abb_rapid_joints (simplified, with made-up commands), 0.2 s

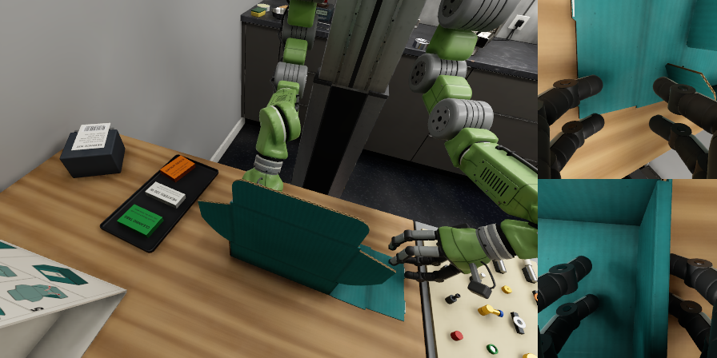R joints -9 -27 70 62 20 -90 122, 575 -150 909, 52 -4 -86, 4 -100 6, 56, tips 19 -36 146, 18 36 147, -18 36 147, -18 -33 146. L joints 17 1 65 33 86 -136 134, 544 192 931, 1 -57 -82, 3 -82 57, 40, tips 18 28 146, 18 -28 147, -18 -28 147, -18 28 146. Torso joints 737. Base. Camera 879 -53 1427, -67 -15 -73, -30 95 9
T_ROB_R: MoveAbsJ [-8.7,-26.7,70.1,62.4,19.8,-89.9,122.1], v10, fine, tool0;
T_ROB_R: g_MoveTo 55.6;
T_ROB_R: Set_thumb [18.5,-35.7,146.1];
T_ROB_R: Set_index [18.4,35.9,146.6];
T_ROB_R: Set_middle [-18.4,35.8,146.8];
T_ROB_R: Set_ring [-18.4,-33.5,146.4];
T_ROB_L: MoveAbsJ [16.6,1.5,65.3,32.9,85.9,-135.5,134.1], v10, fine, tool0;
T_ROB_L: g_MoveTo 39.7;
T_ROB_L: Set_thumb [18.3,27.8,146.4];
T_ROB_L: Set_index [18.4,-27.8,146.5];
T_ROB_L: Set_middle [-18.4,-27.9,146.7];
T_ROB_L: Set_ring [-18.4,27.7,146.4];
Set_torso [737.3];
Set_base [0.0,0.0,0.0];

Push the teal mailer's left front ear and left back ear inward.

T_ROB_R: MoveAbsJ [-9.1,-26.5,69.0,61.9,18.5,-89.1,121.8], v50, fine, tool0;
T_ROB_R: g_MoveTo 55.4;
T_ROB_R: Set_index [18.4,36.0,146.6];
T_ROB_R: Set_middle [-18.4,35.3,147.2];
T_ROB_R: Set_ring [-18.4,-47.8,148.4];
T_ROB_L: MoveAbsJ [14.7,1.3,65.0,33.1,85.2,-134.6,133.9], v80, fine, tool0;
T_ROB_L: g_MoveTo 39.8;
T_ROB_L: Set_thumb [18.1,27.6,146.1];
T_ROB_L: Set_index [18.4,-28.2,146.6];
T_ROB_L: Set_middle [-18.4,-28.2,146.8];
T_ROB_L: Set_ring [-18.4,28.0,146.5];
Set_base [0.1,-0.1,0.0];
